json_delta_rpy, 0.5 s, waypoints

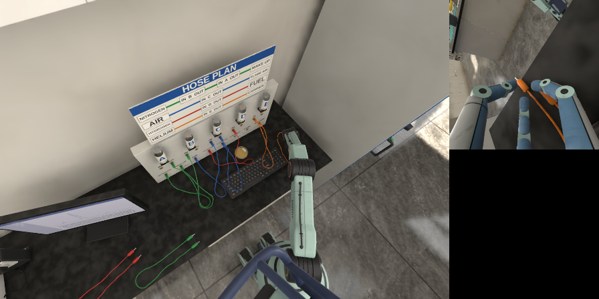R 304 -420 45, -74 -1 -68, 68 1 -74, 28, tips 0 -22 147, 19 11 146, -19 11 147. Base. Camera 168 242 1216, 39 -26 -89, -53 -85 1

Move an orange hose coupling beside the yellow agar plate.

{"arm": {"position": {"x": -26.7, "y": -16.9, "z": -18.5}, "rotation": {"roll": 0.0, "pitch": -0.1, "yaw": 0.0}, "thumb": {"thumb_x": 0.0, "thumb_y": -0.1, "thumb_z": 0.0}, "index": {"index_x": 0.1, "index_y": 0.0, "index_z": 0.0}, "middle": {"middle_x": -0.1, "middle_y": 0.0, "middle_z": 0.0}}, "base": {"forward": 0.1, "left": 0.0, "turn_left": 0.0}}
